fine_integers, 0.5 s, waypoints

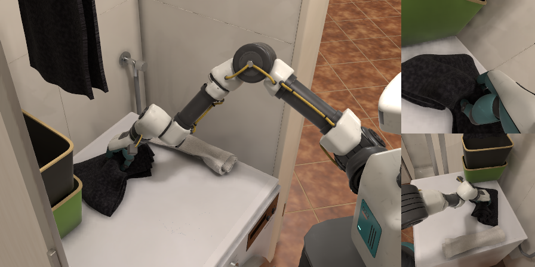R 609 -478 45, -1 0 -100, 87 -50 -1, 12, tips 21 48 120, 20 77 125, 4 73 126, -13 70 122, -28 71 109. Camera 585 530 1029, -16 -74 -65, -98 19 1
60871,-47812,4503,-27102,-15751,51,1243,2082,4754,11951,2015,7727,12546,402,7268,12591,-1267,7018,12202,-2791,7144,10925

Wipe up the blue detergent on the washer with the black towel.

60944,-47781,5117,-27135,-15737,46,6703,1475,152,12472,2107,9428,12545,394,9423,12495,-1269,8949,12308,-2900,9489,10663
